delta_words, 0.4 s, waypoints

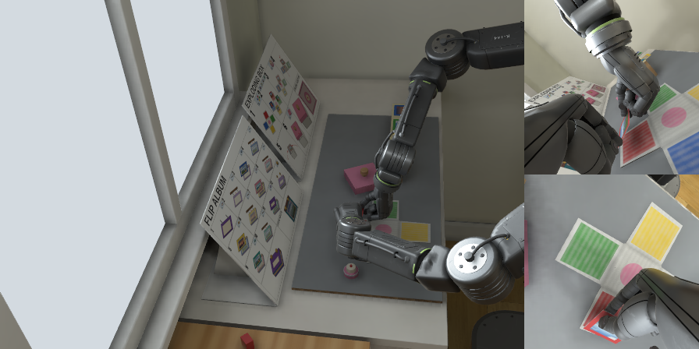R 142 1089 1163, -76 59 28, 50 80 -34, 0, tips 13 33 104, 14 42 105, 5 37 55, -8 35 49, -18 34 45. L 115 1070 1092, 1 92 40, -2 40 -92, 0, tips 17 -37 67, 15 -40 105, 5 -37 63, -9 -34 55, -19 -32 50. Base. Camera 1901, -6 63 77, 100 10 0

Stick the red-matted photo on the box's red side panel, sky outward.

R left 4 down 4 near 4 tipaway 0t502505498i501494498m500500500r500499500l500500500 L right 0t501500501i499500499m500500500r500501501l500500501 B500500500
